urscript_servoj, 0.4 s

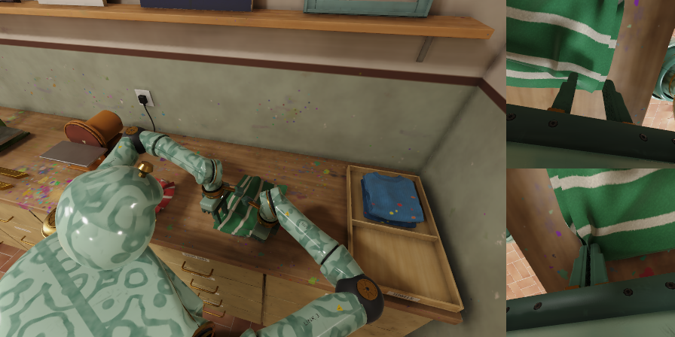R joints 98 32 -86 109 -119 99 -57, 467 -65 16, -5 20 -98, 97 23 0, 3. L joints 113 32 -95 119 125 -96 38, 435 77 50, 2 -10 -99, -97 -22 1, 36. Torso joints 217. Base. Camera 119 -319 738, 57 45 -68, 61 -79 -1
servoj([1.7118, 0.5518, -1.5000, 1.9046, -2.0824, 1.7231, -0.9915]) # right
rq_move(249) # right
servoj([1.9636, 0.5607, -1.6643, 2.0695, 2.1758, -1.6703, 0.6612]) # left
rq_move(171) # left
set_torso([0.217])
set_base([0.000, 0.000, 0.0000])

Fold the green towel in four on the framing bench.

servoj([1.7104, 0.5510, -1.5023, 1.9027, -2.0847, 1.7221, -0.9912]) # right
rq_move(253) # right
servoj([1.9266, 0.4922, -1.7253, 2.0315, 2.1116, -1.6805, 0.6953]) # left
set_base([0.000, 0.000, 0.0003])
